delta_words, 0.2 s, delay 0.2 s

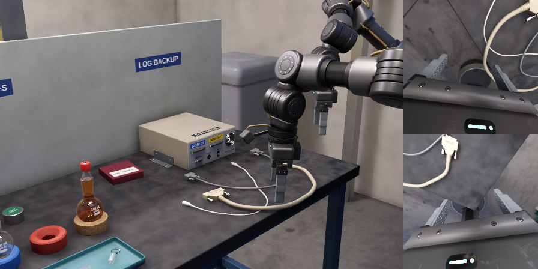R 364 449 1383, 0 100 0, 9 0 100, 99. L 175 482 1014, -3 100 2, 6 -2 100, 102. Camera 575, -1 32 95, 100 2 0

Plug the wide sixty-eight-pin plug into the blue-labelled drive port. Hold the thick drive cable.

R left 17 down 13 near 33 cw 18 close 64 L left 46 down 6 away 38 tipaway 5 cw 11 tipleft 10 close 14
